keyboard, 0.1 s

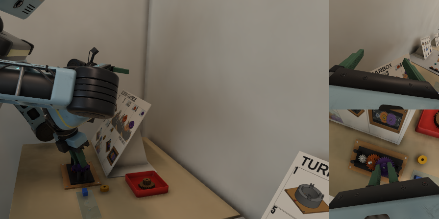R -261 366 863, 23 92 33, 82 0 -57, 20. L -184 79 1153, 96 6 -28, -28 18 -94, 110. Base. Camera 428, 1 19 98, 100 -7 0

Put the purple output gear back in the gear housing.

R> f2 x5
